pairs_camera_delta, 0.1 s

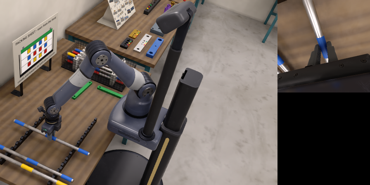R -452 227 1591, -20 74 64, 34 -56 76, 19. Base. Camera 2137, 21 -74 -64

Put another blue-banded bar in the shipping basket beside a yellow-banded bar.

position x=+8 y=-31 z=-27 rotation rx=+0.0 ry=-0.1 rz=+0.2 grip=-19 | base forward=+0 left=+0 turn_left=+0.0
